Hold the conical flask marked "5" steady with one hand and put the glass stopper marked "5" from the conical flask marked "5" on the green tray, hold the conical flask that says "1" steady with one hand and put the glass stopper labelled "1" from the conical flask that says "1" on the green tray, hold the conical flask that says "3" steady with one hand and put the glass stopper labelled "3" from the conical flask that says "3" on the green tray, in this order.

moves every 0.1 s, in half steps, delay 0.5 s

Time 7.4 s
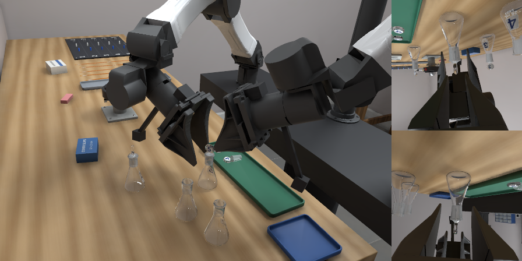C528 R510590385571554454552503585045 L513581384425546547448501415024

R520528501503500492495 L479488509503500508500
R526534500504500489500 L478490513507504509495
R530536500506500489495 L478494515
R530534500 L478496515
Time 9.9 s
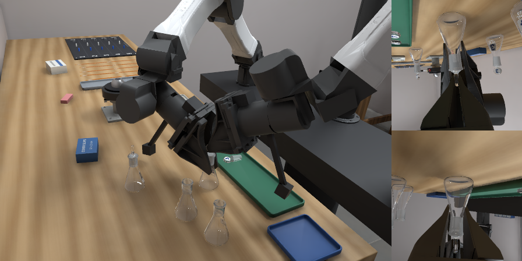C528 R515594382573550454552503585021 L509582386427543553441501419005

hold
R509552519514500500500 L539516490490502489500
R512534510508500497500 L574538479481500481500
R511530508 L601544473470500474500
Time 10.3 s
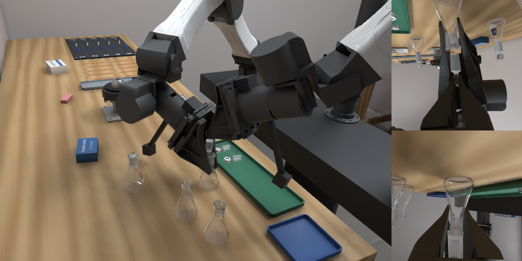C528 R515594382574549454552502585021 L508573386427539556439497421005

L615544471457500472500
L595534474450500473500
L568522478444500474500
L555530486443502470500
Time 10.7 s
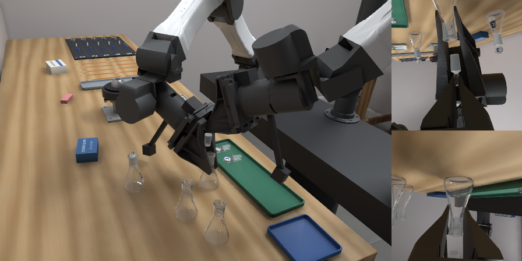C528 R515594382574549454552503585021 L508573387427540556438498421005

L546536483440502464500
L540528480440500464500
L541528478440500462500
L547530477441498458500
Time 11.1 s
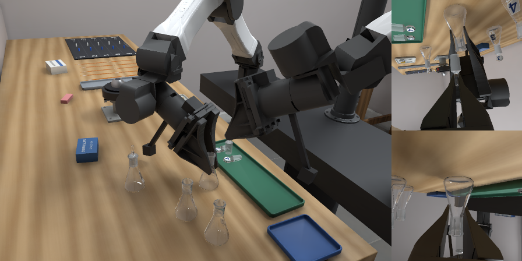C528 R515594382574549453552503585021 L520575384431553549438490422005

L553528474443498456500
L554522472445496456500
L553516472447494457500
L553512472448496459500
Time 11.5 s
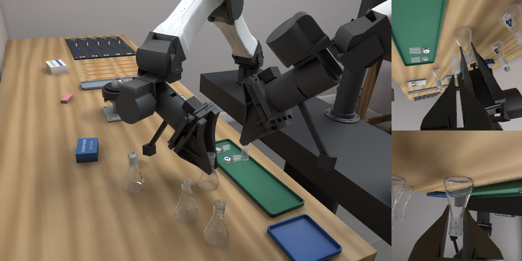C528 R515594382574549453552503585021 L525578385440571537434481428005

L553510474448496461500
L551510474448498461500
L547510475446498463500
L541512476446498465500
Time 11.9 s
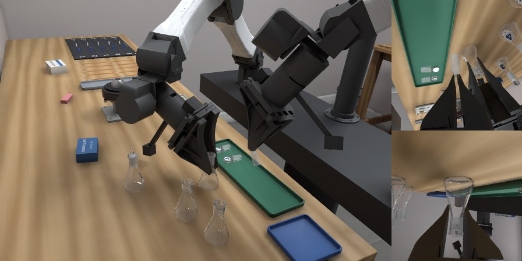C528 R515594382574549453552503585021 L531582385454587519429477433005

L537514476445500468500
L532518481445500470500
L526522484445502472500
L519528491448502475500
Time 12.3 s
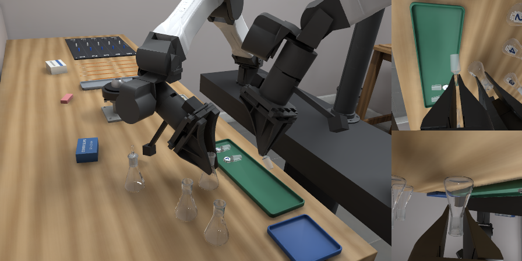C528 R515594382574549453552503585021 L536584383469595501425476439005

L511534494452502479500
L506534497459502484500
L502532500468502489500
hold
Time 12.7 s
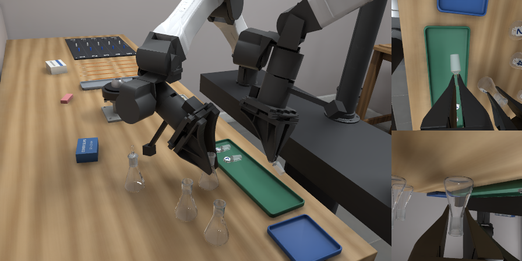C528 R515594382574549453552503585021 L540587382482597483420475445005

L498506498484500498500
hold
hold
L496516499494500503500
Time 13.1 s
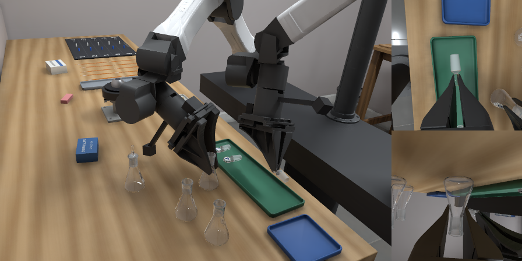C528 R515594382574549453552503585021 L543593382494593463416475452005

L502536498495500505500
L504550497
L505556495
L507552495
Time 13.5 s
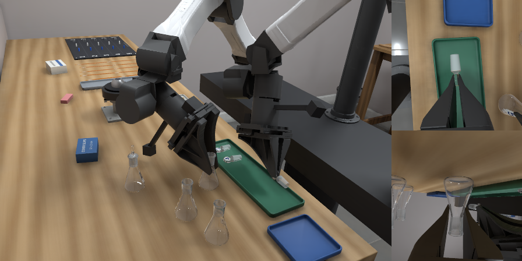C528 R515594382574549453552503585021 L544596382497590457415475454005

L503542495496500503500
L499530496
L499524496496500503500
hold
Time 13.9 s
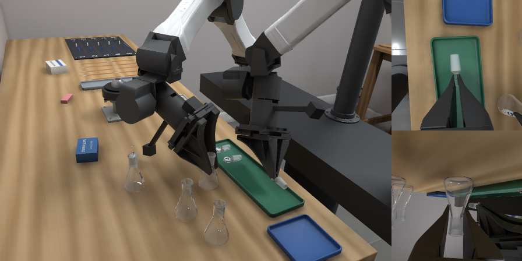C528 R515594382574549453552503585021 L544598382496590456415474454005

L501522496
hold
hold
R512532510508500497523 L502520498496500501512
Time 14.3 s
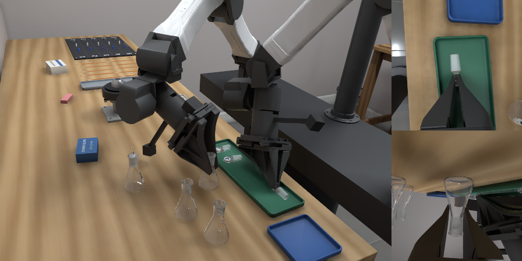C528 R515594382574549453552503585021 L545603382496590456415474454005

hold
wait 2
R500504512510504499500 L503500506504502499500
R487468522512512502500 L500462516510506499500
R469436537519520503500 L488430526520512501500
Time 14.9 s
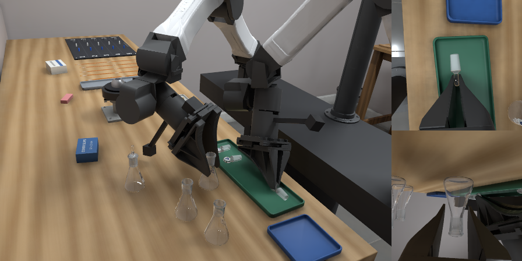C528 R515594382574549453552503585043 L544603382495589455415472455016

R446410548523530507500 L471406537532516510500
R421386556522538511500 L456400545543522520500
R400380563522544515500 L446418548548524525500
R398398576526548514500 L448444546550528527500
R410424586532550513500 L450466544552530525500
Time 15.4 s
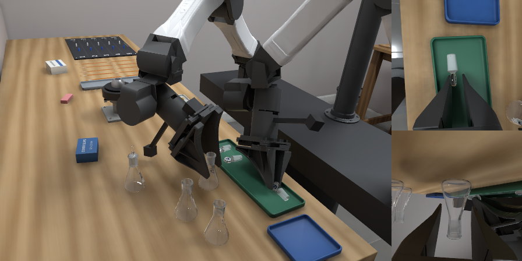C528 R515595383574549453553501585044 L544602381495589454415472455017

R424444588534552513500 L451480541554530524500
R436456586531554516500 L452482543554530524500
R445458581527556516500 L449480550556530526504
R452458576519558517500 L445476553559530528500
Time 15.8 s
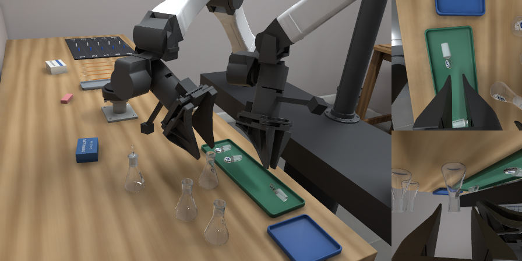C528 R508584388566554448563497578044 L540591386486594468414472457017

R460460573513562516500 L447474552559530528506
R468466573506564515500 L449472552561530528500
R474474572502566512500 L451470554560530526500
R480478570496568511500 L452468556562530525500
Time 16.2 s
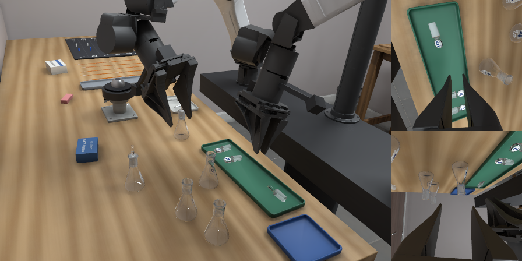C528 R496574399551564442579493561044 L535586390474596490413472460017

R481482565492568511500 L454470557562530521503
R483484561487568510500 L458478557561530517500
R484484559485568510500 L458478557561532513500
R488486558483568511500 L454472557560534509500
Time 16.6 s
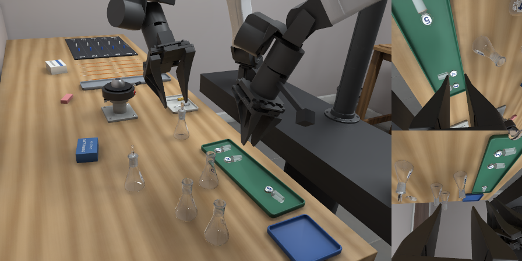C528 R492570410534571439591492541044 L529584394465592516412473462023

R495492559483568511500 L454478557554536498500
R503498560483568511500 L458486557546536481500
R511506561485566510500 L443480569537540474500
R513512561487566510500 L432476585526544470500
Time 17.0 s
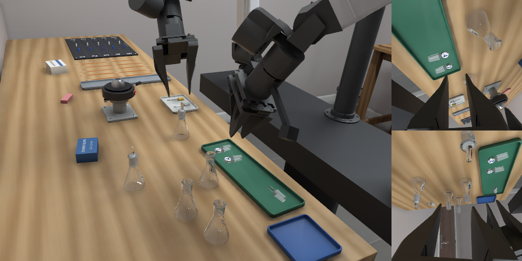C528 R494569423512572432599495512044 L522581400460581544410476463026

R517518558489562510500 L427484594520544471500
R522522551491556507500 L427500596514540474500
R522522543493548505500 L444514589512532474500
R519520534492538503500 L467524576510524474500
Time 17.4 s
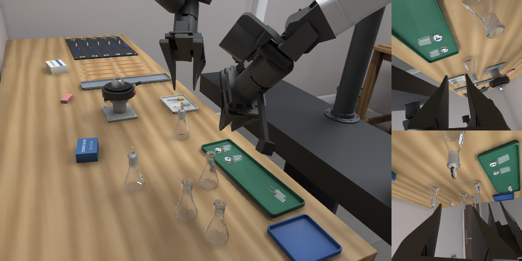C528 R497569433491568428599498485044 L516580405468570564406485470026

R513514522494528503500 L488524554
L503518532
R499504506496514503500
hold
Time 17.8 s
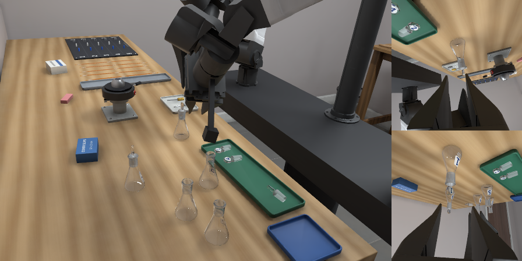C528 R502573441471565430593500462044 L499575417484565574401492485026

hold
R492496501510508501500 L510500525510510488500
R485486494518508499500 L507496537516516486500
R475458467519506503500 L486488540527516488500
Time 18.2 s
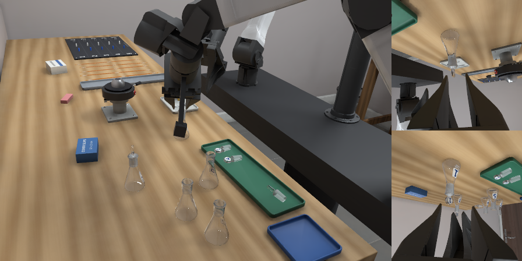C528 R505575445463564433588500452044 L494578424493564576400500491026

R463434439512500510500 L467480537537514493500
R455452428496494515500 L464464528544506500500
R454496434484488514500 L468450515550498507500
R457544454475492512500 L485458496546492511500
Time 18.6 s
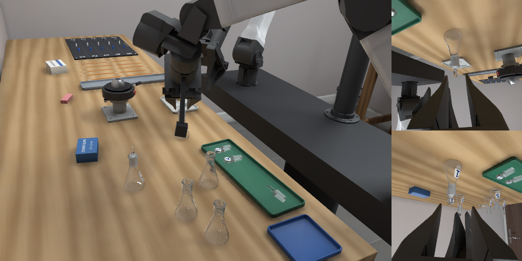C528 R504575445461564434587501450044 L495577424495564577400502492026

R465570467467496507500 L502478486539486515500
R474584477466500505500 L516494500525488517500
R483580478468500503500 L516498528515492520500
R488562471472500502500 L507506549509498521500
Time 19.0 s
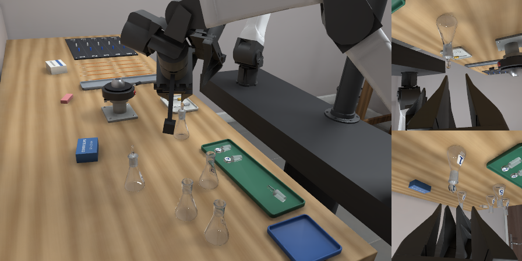C528 R500568438460566437587505451044 L490575429499556583400503497026

R489546469 L502520556506500515500
R490530473482500503500 L506524554503502508500
R493520479 L506522540
R496510484490500501500
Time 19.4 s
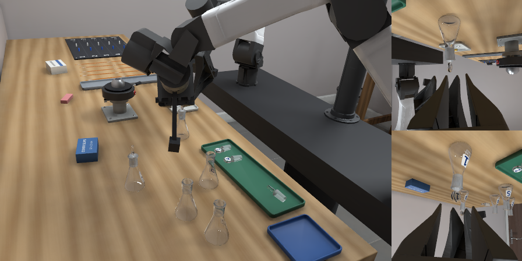C528 R496579436459561432587503451044 L492578426496544590401507492026

L499516510
hold
hold
R501504490490500503495 L504520512
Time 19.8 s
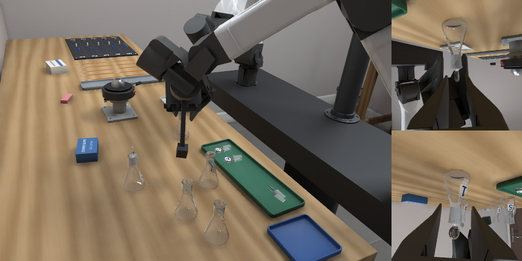C528 R495590434460558429587500450044 L495582432494540591400503492026

R501508490487500506500 L504528516499498496495
R499514494487500506495 L507530517499500494500
R502516498 L507532517
R502508498 L506532515
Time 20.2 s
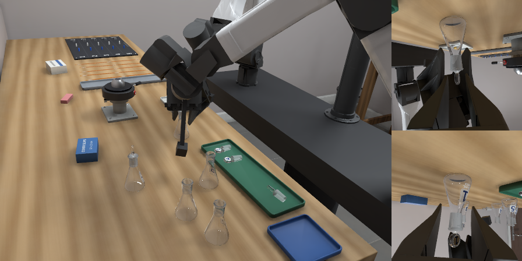C528 R494591433459556428587500450044 L495582434493539592400501492026

hold
hold
R502500498496500501495 L505526505497500494495
hold
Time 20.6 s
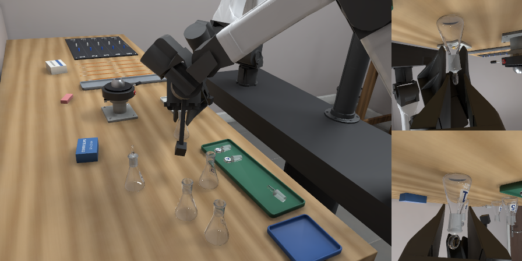C528 R495592432458553426587500451034 L494582435492539592400500492021

R502504500498500498495 L509528505497500492495
hold
R505508503500500498495 L509528505497498492497
hold
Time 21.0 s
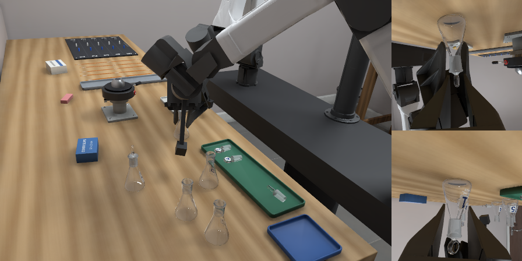C528 R495593432458550425587500451029 L494583436493538592400499492019

R507510503501500496495 L507528503497498494497
hold
R507512505501500496495 L503522504497498496500
R514528514507500493504 L493484507501494506504
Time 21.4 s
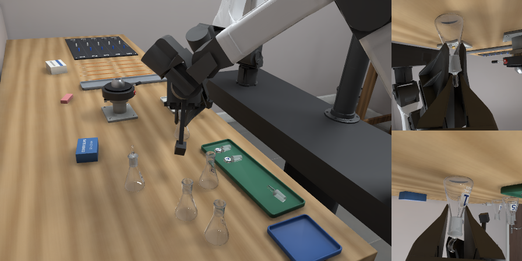C528 R494593432457549424587500451024 L494583436493538592400499492011

R522544523512500488500 L484442513507490517500
R529556532516500484500 L484418514509486521500
R534568539519502481500 L486400518511486523500
R535572543523502480500 L491388520509490521500
R535572547 L493380519509494517500
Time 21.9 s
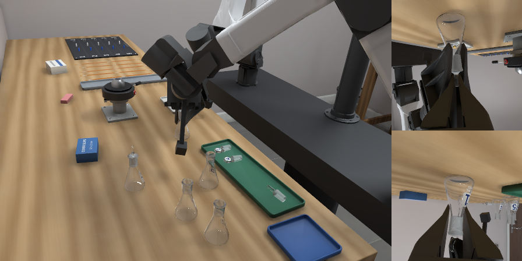C528 R494592432457549424587500451020 L495582437493538592400501492005

R529564544524504482500 L495382519508496515500
R524556541522504485500 L496398517506498511500
R524554539 L498432514503498508500
hold
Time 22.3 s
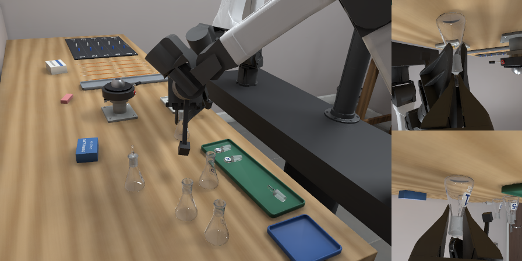C528 R494593431457548424587500451020 L494582436488538592401501487005

L501468510
hold
R521552535520502485500 L500472502498498500500
R511534523513502490500 L502492471487498496500
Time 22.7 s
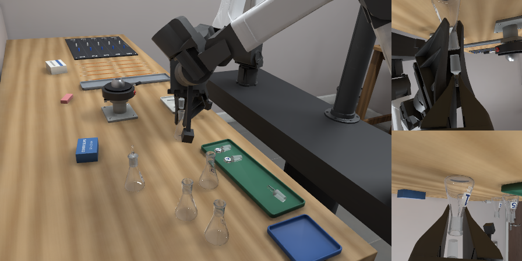C528 R494592431457547423587500451020 L494573436483537591402498482005

R503516508503502495500 L503510437473496492500
R501512504502502498500 L507504408462494491500
L514496389454492493500
L525492383448490491500
R503512506 L543492391444492490500
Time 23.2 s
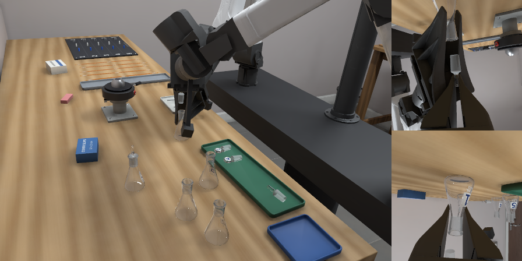C528 R494592431457547423587500451020 L494571437483536591402497482005

L570500409441496486500
L590512424439500483500
L598520425439500481500
L600524425437500481500
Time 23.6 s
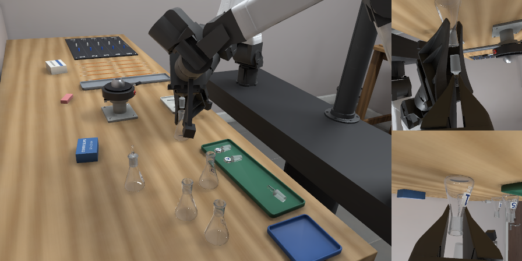C528 R494592431457547423587500451020 L494573430483546587402499481005

L602530424436500479500
L596526421437498481500
L587520419437494481500
L583514417437492483500
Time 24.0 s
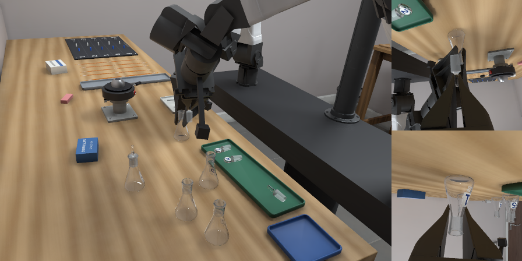C528 R494592430457547423587500451020 L501575416484568572403501477005

L581510417437490485500
L579506416437490487500
L577504416437492487500
L573502417438492489500
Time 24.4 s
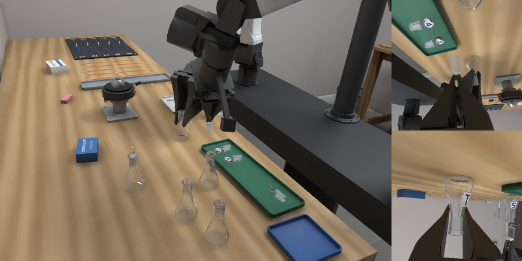C528 R494592430457547423587500451020 L511579410491583555403504477005

L567502419438492491500
L565504420438492491500
L565516422438494489500
L561530422439494487500
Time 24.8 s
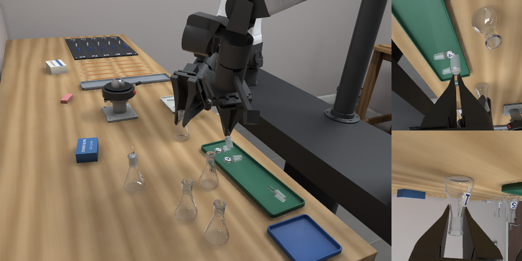C528 R494592430457547423587500451020 L521583400496595532404505473005

L549542432444494488500
L538554444450496491500
L530560455456496490500
L525556466466498491500
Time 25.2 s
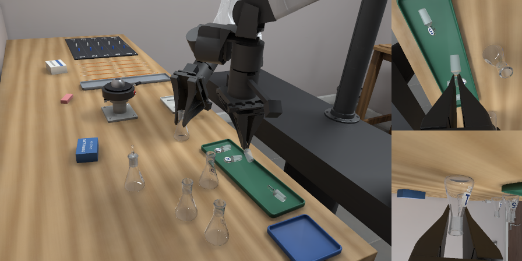C528 R494592430457547423587500451020 L530586390502600503405503470005

L515538478475498496500
hold
hold
L501510494
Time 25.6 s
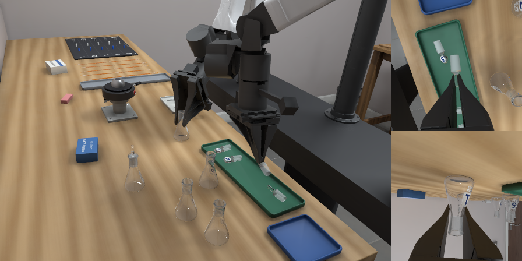C528 R494592430457547423587500451020 L536589383506598484405501468005

L500512498494500501500
L484524514499500504500
L468536533503498506500
L464548542
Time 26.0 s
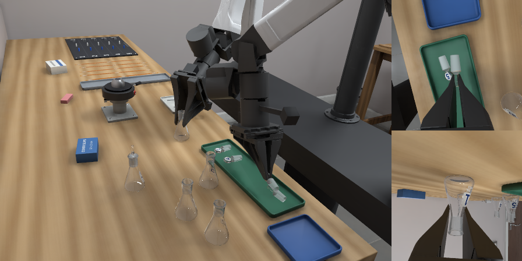C528 R494592430457547423587500451020 L539595379511595472406501467005

L460552546505498507500
L467548539
L480542529505498505500
L496536517504498499500
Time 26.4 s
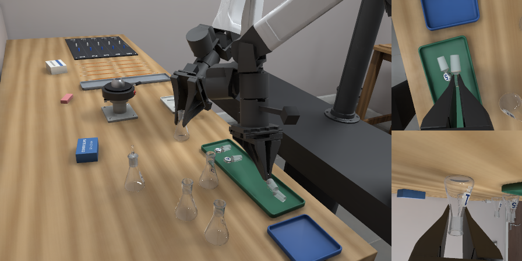C528 R494592430457547423587500451020 L539595379510595471406500466005

L505532509502498498500
L509530507
hold
L509530507501498496500
